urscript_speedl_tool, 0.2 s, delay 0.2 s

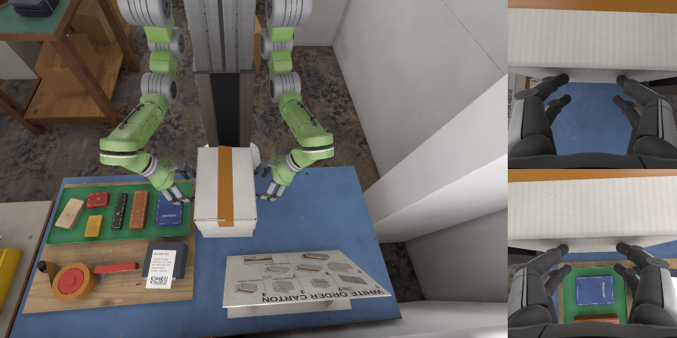R -176 719 313, 51 86 0, 6 -3 -100, 69, tips 18 -42 147, 18 43 147, -18 43 147, -18 -43 147. L 65 718 328, -51 86 -7, -7 3 100, 69, tips 18 43 147, 18 -42 146, -18 -43 147, -18 42 147. Base. Camera 1713, 5 88 47, 100 -5 0

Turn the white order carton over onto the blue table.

speedl(in_tool([0.045, 0.025, -0.041, -0.35, 0.68, -0.37]), a=5) # right
rq_move(111) # right
set_thumb([0.000, 0.000, 0.000]) # right
set_index([0.000, 0.000, 0.000]) # right
set_middle([0.000, 0.000, 0.000]) # right
set_ring([0.000, 0.000, 0.000]) # right
speedl(in_tool([0.040, -0.022, -0.044, 0.35, 0.68, 0.33]), a=5) # left
rq_move(107) # left
set_thumb([0.000, 0.000, 0.000]) # left
set_index([0.000, -0.006, 0.001]) # left
set_middle([0.000, 0.000, 0.000]) # left
set_ring([0.000, 0.000, 0.000]) # left
set_base([0.000, 0.000, 0.00])
